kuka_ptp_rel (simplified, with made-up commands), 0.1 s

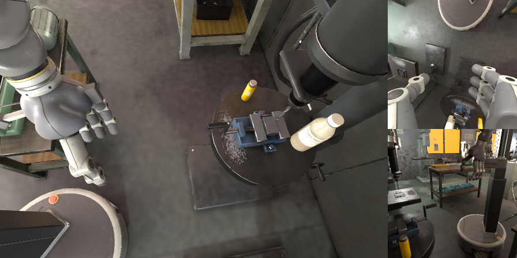R joints -80 23 4 113 -42 61 -52, 196 449 1031, 30 -13 -94, -69 66 -31, 96, tips 0 -66 176, 30 53 178, 0 53 178, -30 53 178. Torso joints 825. Camera 407 422 1465, -14 37 -92, 85 52 8

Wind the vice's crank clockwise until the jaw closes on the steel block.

PTP_REL {A1 -1.39, A2 1.74, A3 -0.21, A4 -1.03, A5 -3.89, A6 0.92, A7 -2.69}
GRIP(75.0)
SET_thumb({thumb_x 0.0, thumb_y 3.1, thumb_z -0.1})
SET_index({index_x 0.0, index_y -3.7, index_z 0.0})
SET_middle({middle_x 0.0, middle_y -3.7, middle_z 0.0})
SET_ring({ring_x 0.0, ring_y -3.7, ring_z 0.0})
